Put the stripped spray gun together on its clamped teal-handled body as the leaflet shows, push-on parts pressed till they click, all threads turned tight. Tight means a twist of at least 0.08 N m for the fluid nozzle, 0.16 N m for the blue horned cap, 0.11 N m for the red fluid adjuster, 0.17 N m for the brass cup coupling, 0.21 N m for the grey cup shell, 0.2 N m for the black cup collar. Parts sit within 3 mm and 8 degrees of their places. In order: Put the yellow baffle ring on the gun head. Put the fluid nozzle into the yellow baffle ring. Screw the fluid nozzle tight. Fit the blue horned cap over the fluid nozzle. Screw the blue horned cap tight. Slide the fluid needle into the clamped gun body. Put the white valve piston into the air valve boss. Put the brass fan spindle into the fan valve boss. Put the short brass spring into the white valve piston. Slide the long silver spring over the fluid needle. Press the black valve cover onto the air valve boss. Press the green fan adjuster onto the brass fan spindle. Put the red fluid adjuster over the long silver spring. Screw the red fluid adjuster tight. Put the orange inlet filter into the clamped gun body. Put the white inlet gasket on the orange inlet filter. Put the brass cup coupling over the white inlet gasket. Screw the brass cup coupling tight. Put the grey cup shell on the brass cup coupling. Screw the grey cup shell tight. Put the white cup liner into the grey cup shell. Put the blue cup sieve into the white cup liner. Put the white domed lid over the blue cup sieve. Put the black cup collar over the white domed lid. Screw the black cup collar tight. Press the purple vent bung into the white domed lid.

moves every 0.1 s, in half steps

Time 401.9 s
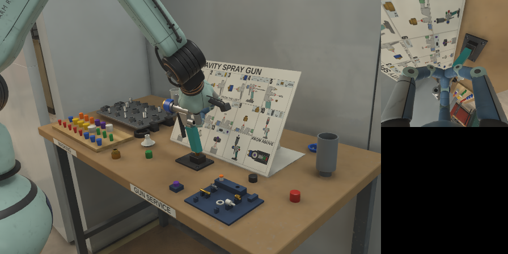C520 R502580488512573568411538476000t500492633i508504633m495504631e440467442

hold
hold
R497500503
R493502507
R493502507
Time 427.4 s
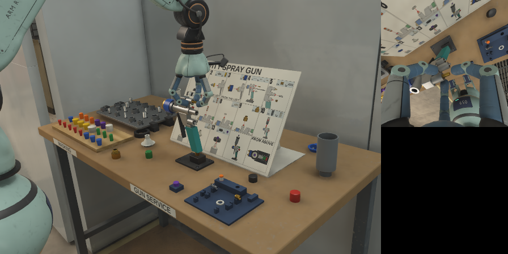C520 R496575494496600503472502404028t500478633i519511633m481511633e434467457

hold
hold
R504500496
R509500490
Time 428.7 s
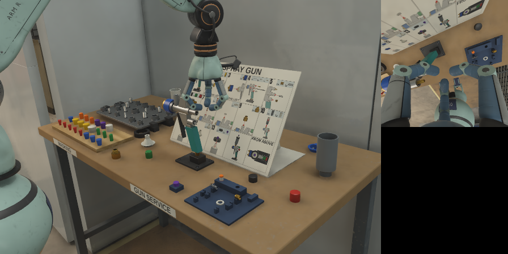C520 R506575482496600503491503400021t500481632i516509632m484509632e438468454

R526518446504414496500t500502500i499500500m501499500
R522524448504400496500t500501499i498499499m502499499
R519526448504398496500t500499500i501500500m500500501
R518530446504396496500t500500501i500500501
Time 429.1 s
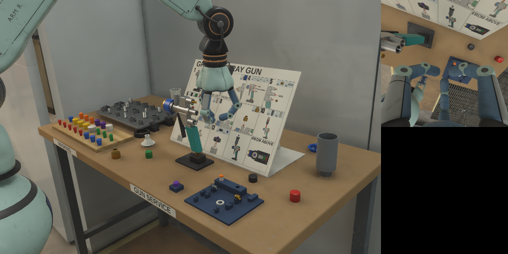C520 R511581471496600504561505421020t500482632i515509632m485509632e442470450

R518534444504394496500t500500501
R518536444504396496500
R519538445505398497500
R518540446504396496500
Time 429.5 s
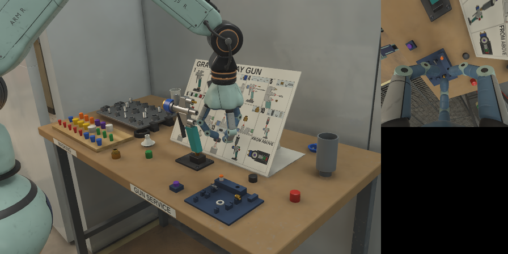C520 R515589459495600504599505487020t500482633i515509633m484509633e448474446

R517540448504398496500
R515538449504396496500
R515538452505396494500
R513536455505396494500
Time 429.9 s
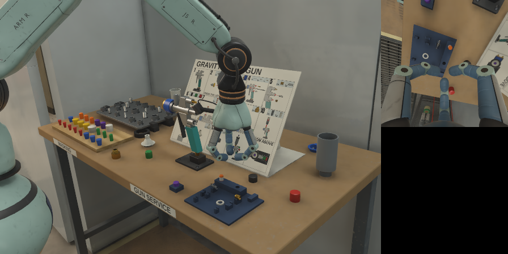C520 R518597448496600505579501561020t500482633i515509633m484509633e454479442

R513532458504396496500
R513526464504398496500
R514522467505398494500
R510520471505396494500
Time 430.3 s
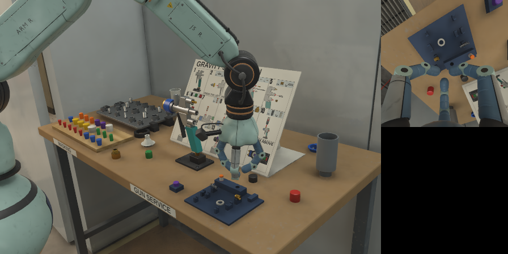C520 R521603440495600505513496599020t500482633i515509633m484509633e458483438

R508516473504396496500
R507512480504402496500
R506508484504408496500
R505504488504428496500
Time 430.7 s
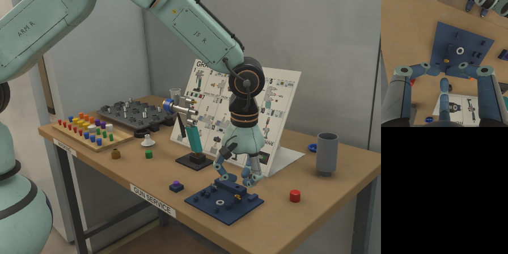C520 R523605436495600505445493583020t500482633i515509633m484509633e460486435

R502504491503450497500
R501506496501474499500
R501510499501490499500
R500508500
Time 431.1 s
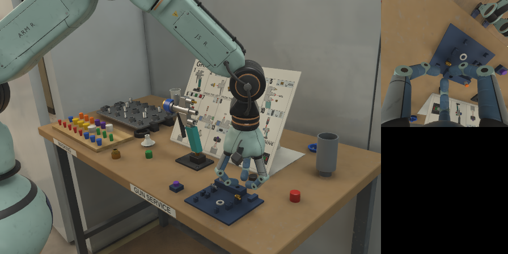C520 R523607435495600505431493572020t500482633i515509633m484509633e461487435

R500504500
R500502500
hold
hold
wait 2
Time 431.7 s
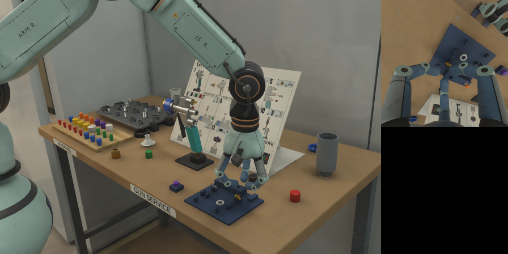C520 R523607435495600505431493572020t500482633i515509633m484509633e461487435

R498520496
R495540493500498500500
R497544495
R500536497t500505500i495497500m505497500
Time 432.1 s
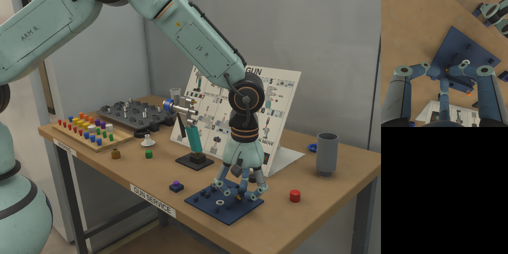C520 R523614434495600505431493572020t500482633i515509633m484509633e464491434

R500520500
Rt500505500m505497500
R500500500t500501499i498499498m502499498
Rt500502498i496498496m505498496
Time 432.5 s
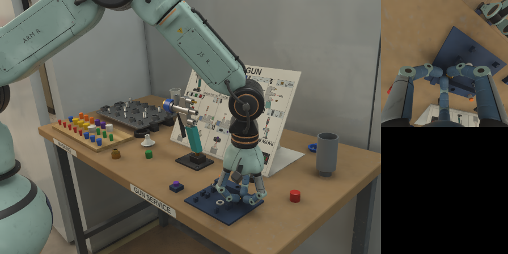C520 R523617434495600505430493572011t500487632i512507633m488506634e465492434

Rt500502497i494497495m506497495
Rt500502498i494497496
hold
hold
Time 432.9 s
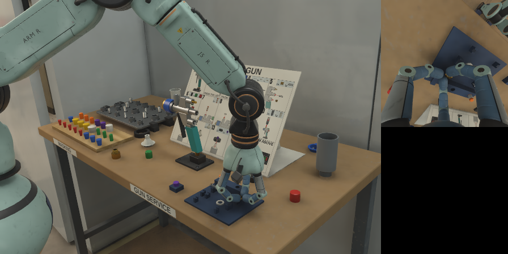C520 R523617434495600505430493572008t500489630i512505632m488504632e465492434

Ri494499497
hold
hold
hold
hold
Rt500500501
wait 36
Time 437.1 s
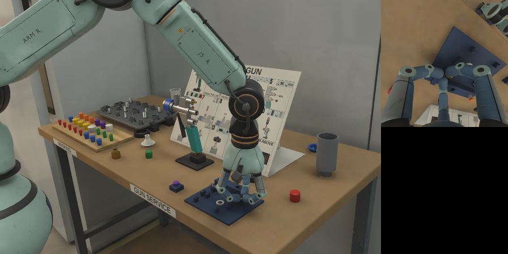C520 R523617434495600505430493572008t500489631i512505632m488504632e465492434

R500492500
R499484504
R494478519
R488474538
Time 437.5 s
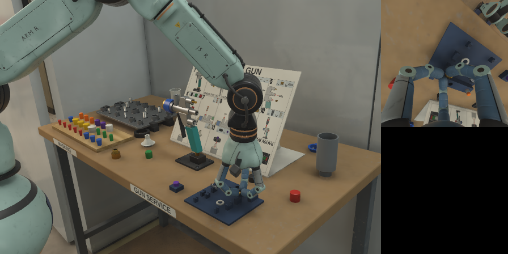C520 R522613437495600505430493572008t500489631i512505632m488504632e463490435

R481464566
R473458591
R468456600
R465456603
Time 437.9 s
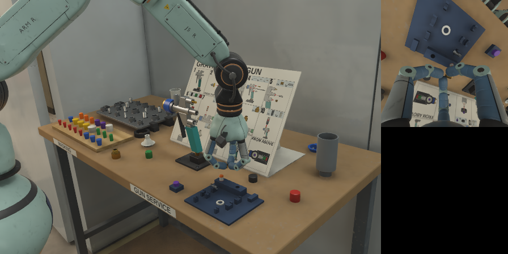C520 R516604456496600505430494572008t500489631i512505632m488504632e456483444

R467452604m506500497
R468448605
R468448600
R469452590
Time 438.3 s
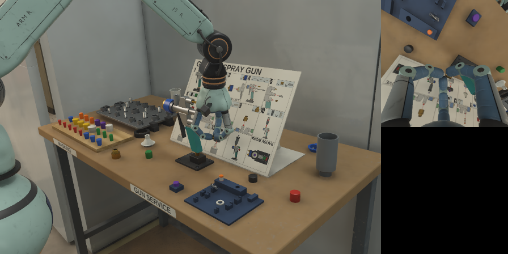C520 R508593478496600505430494572008t500489631i512505632m488504632e448476453

R470466570
R476484548
R482494529
R488498513
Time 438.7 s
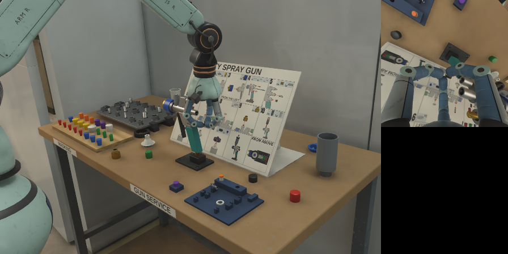C520 R503589488496600505430493572008t500489631i512505632m488504632e443474457

R495500506
R496500504499500501500
hold
R500500500500500500500
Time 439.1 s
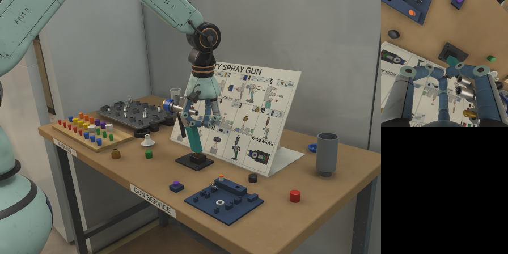C520 R503589488495600504431493572008t500489631i512505632m488504632e443474458

hold
hold
hold
R491500508499498499500
R481500515499496499500
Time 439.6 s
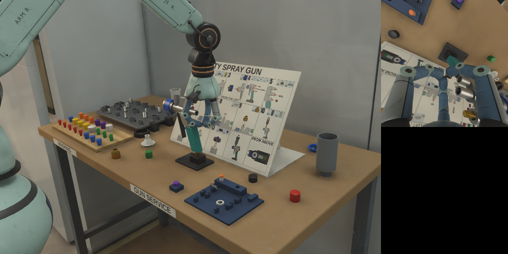C520 R502589489495600504430494571008t500489631i512505632m488504632e442473458

R483498517
R487500512
R492500509
R495500506
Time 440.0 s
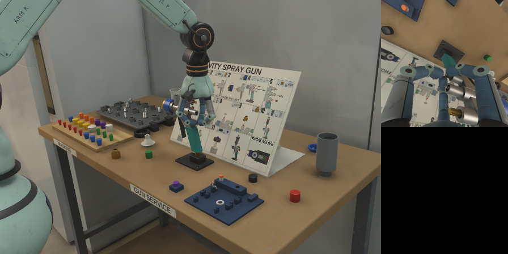C520 R499589492496600504429494570008t500489631i512505632m488504632e440472459

hold
R499500501
hold
hold
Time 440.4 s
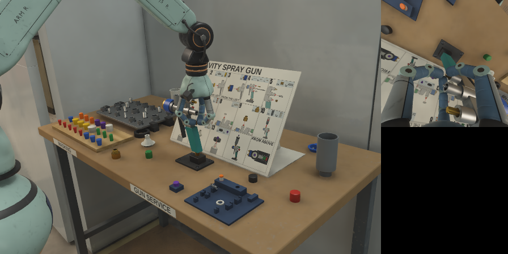C520 R498589492496600504429494570008t500489631i512505632m488504632e440472459

R499500501506500505500
R497502503513500512500
R497504503521500519500
R499504501525500523500
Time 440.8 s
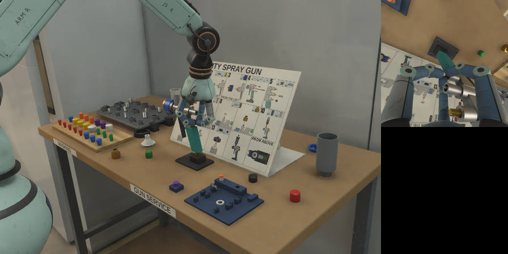C520 R497589493485598515431479569008t500489631i512504632m488504632e443474458

R500502500518500516500
R500504500
Rt500498500i497501498m503501498
Rt500494502i501504500m499504500
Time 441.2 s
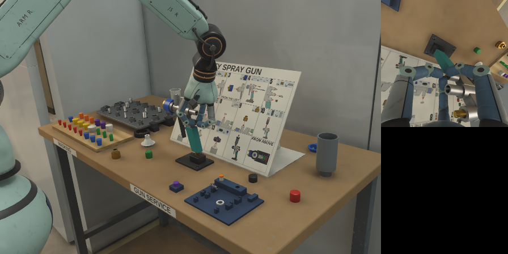C520 R497590493481596520432472568009t500488631i512504632m488504632e446476456

Rt500491502i505506501m495506501
Rm495506501
Ri505505501m495505501
hold
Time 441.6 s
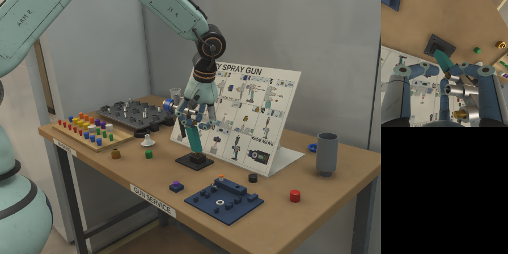C520 R497590493480596520432472568024t500480633i517510633m483510633e446476456

Ri501501500m499501500
R500500500499500499500t500498500i502500500m498501500
R497500503496500496500i501500500m499500500
R492502506493502493500
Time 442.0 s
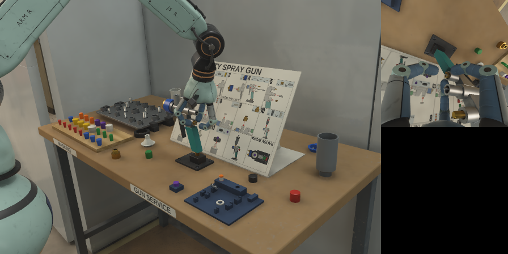C520 R497590494482597518432475568027t500479633i519511633m481511633e445475457

R491504508490502491500
R492504509490502491500
R492500509494502495500
R491498508
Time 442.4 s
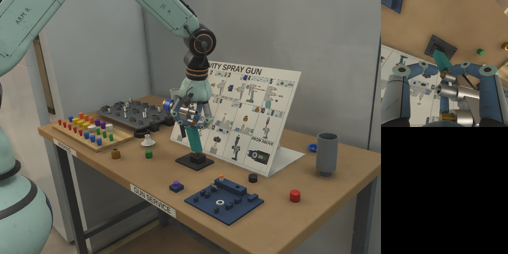C520 R495590495488598513432482571028t500478633i519511633m481511633e442474459

R493494507
R493494507
R496496504
hold
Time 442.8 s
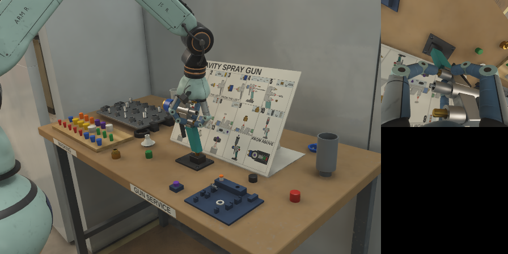C520 R494590496488598513432482571028t500478633i519511633m481511633e441473459

R505500497
R509500492
R507500493
hold
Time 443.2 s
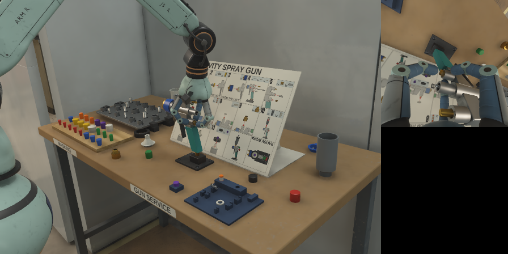C520 R495590495488598513432482571028t500478633i519511633m481511633e442473458

hold
R500500500
R503500497
R511500488
R520500480
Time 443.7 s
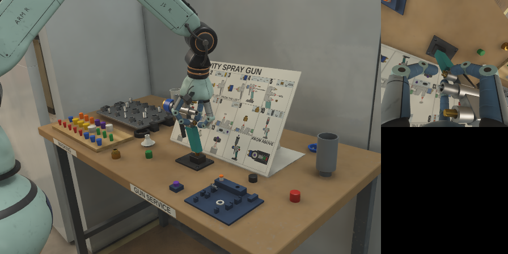C520 R497590494488598513432482571028t500478633i519511633m481511633e442473458

R524500476
R520500478
R512500487
hold
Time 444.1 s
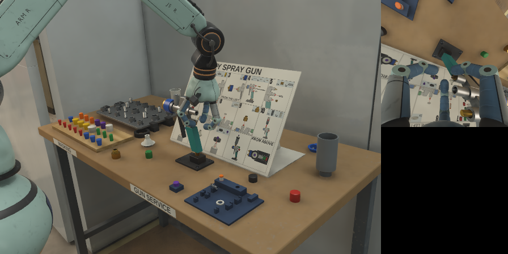C520 R500589490488598513432482571028t500478633i519511633m481511633e444475456

hold
R500502500
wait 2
Rt500498502i502501502m498501502
Rt500485510i513508510m487508510
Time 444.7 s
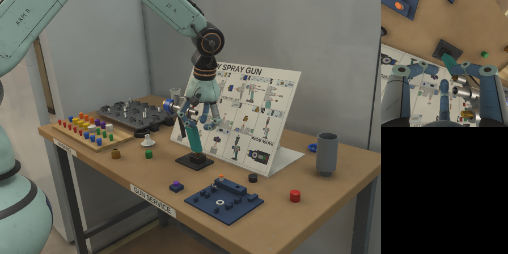C520 R500590490488598513432482571028t500478633i519511633m481511633e444475456

Rt500468515i532518516m468518516
Rt500454512i545526512m455526512
Rt500460504i539522503m461522503
Rt500471498
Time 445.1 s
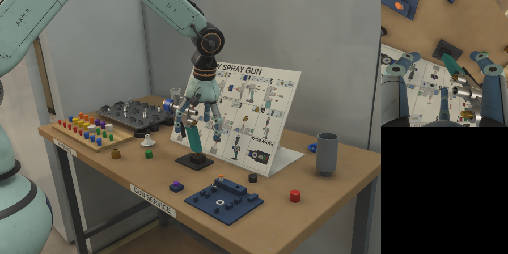C520 R500590490488598513432482571125t500432649i562536649m438536649e444475456

hold
Ri503502499m497502499
hold
hold
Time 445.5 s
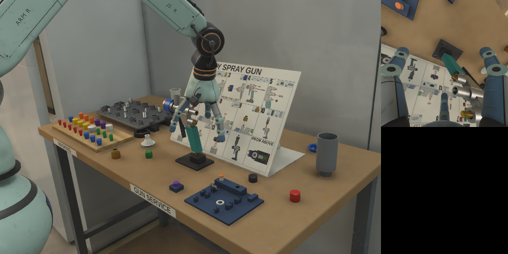C520 R500590490488598513432482571142t500418646i571541647m429541647e444475456

hold
R500498497t500513500i490494500m511494500
R501498496
R502500491t500512500i491495500m509495500
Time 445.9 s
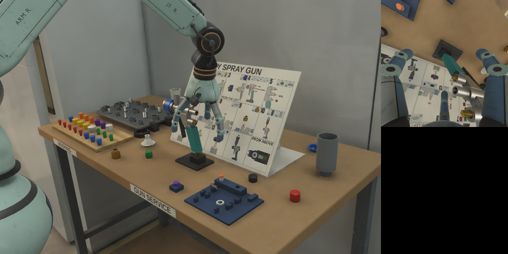C520 R501589489488598513432482571128t500428647i563536647m438536647e444474456

R502502489t500507500i491495499m509495499
R502502486t500505500i490495500m509494500
R503502484t500505500i490495500m510494500
R504504480t500505500i490494500m510494500
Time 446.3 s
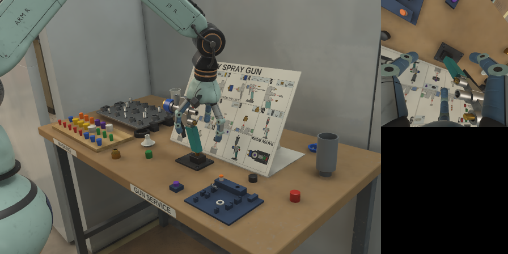C520 R501590486488598513432482571107t500436647i552531647m448530647e445474455

R504504477t500507500i490494500m510494500
R506506476t500508500i490494500m510494500
R507508471t500508500i490494500m510494500
R505508467499500499500t500508500i490494500m511494500
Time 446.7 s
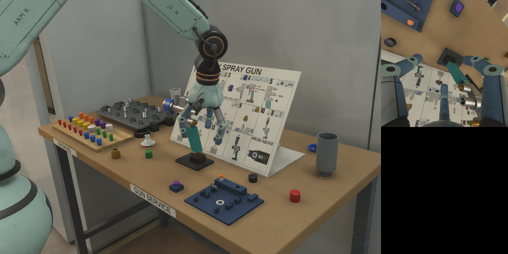C520 R502591481488598513432482571083t500445647i540524647m460523647e446474453

R504508469498500496500t500508500i490494500m511494500
R505510467500500494500t500509500i489494500m511494500
R507512468498500493500t500512500i489494500m511494500
R507512468499500492500t500512500i489494500m511494500
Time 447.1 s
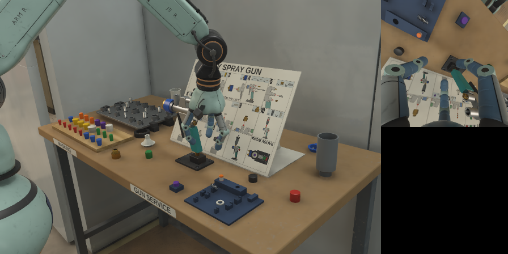C520 R504593474491599512431485571056t500456647i528516647m473516647e446474450

R505512467498502490500t500512500i489493500m511494500
R505512467496502489500t500512500i489493500m511494500
R507512468498500487500t500512500i489493500m510494500
R507512468498500487500t500512500i494497500m505497500
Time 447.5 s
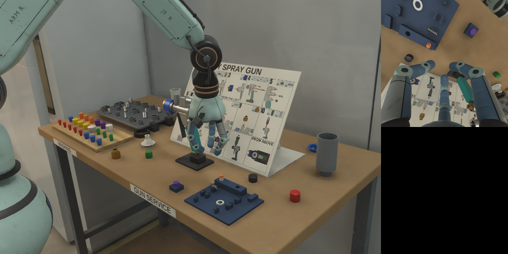C520 R505596467500599511430492571026t500472647i515509647m485509647e445472448

R504514469498502487500t500513500i496498499m504498499
R502514467498502487500t500508500i497499499m502499499
R505512467498502490500t500503498i493496497m507496497
R505510467498500493500t500504500i499499500m501499500
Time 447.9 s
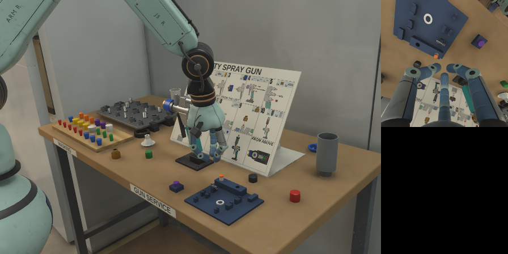C520 R507599459508599510431498572011t500484646i510506646m489506646e445471445

R502510470t500503499i498498499m503498499
R504508471500500497500t500506498i495497497m505497497
R504508474t500501500i500501500m499500500
R503508479t500500501i503502501m497502501
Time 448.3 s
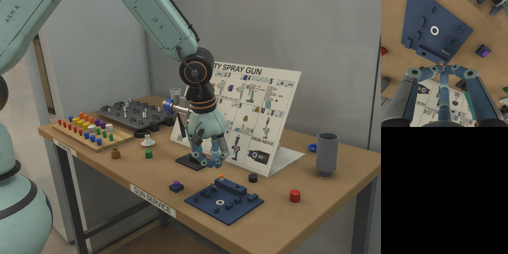C520 R508601453510599510431500572003t500488645i507504645m493504644e446471443

R503506481m496503502
R503506484
R502506486i501501501
R502506489
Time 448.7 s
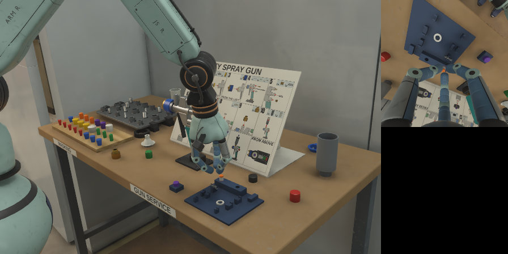C520 R508602449510599510431500572009t500487646i511506646m489506646e447472441

R501504493
R501504496
R500506497
R500506497
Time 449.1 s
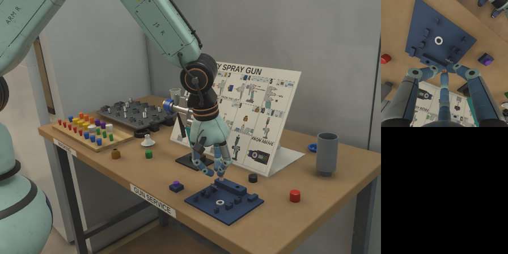C520 R508603448510599510431500572010t500487646i511507647m489506646e448473441

R500504500
R500504500
R500504500
hold
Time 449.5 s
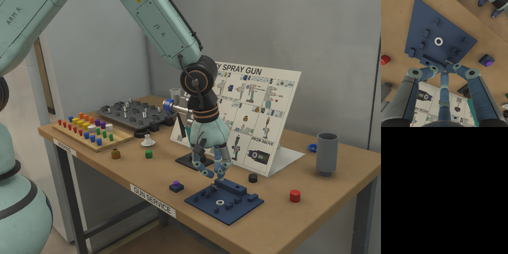C520 R508604448510599510431500572010t500487646i511507647m489507646e449473441

R499502501
hold
R500502500
hold
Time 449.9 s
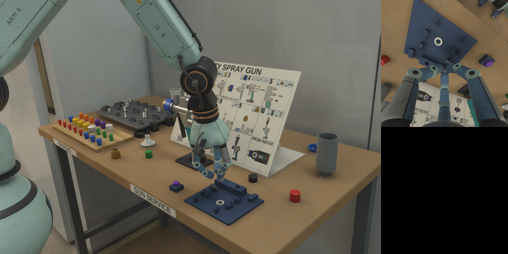C520 R508605448510599510431500572010t500487646i511507647m489507646e449474441

hold
hold
R500502500
hold
R500500500
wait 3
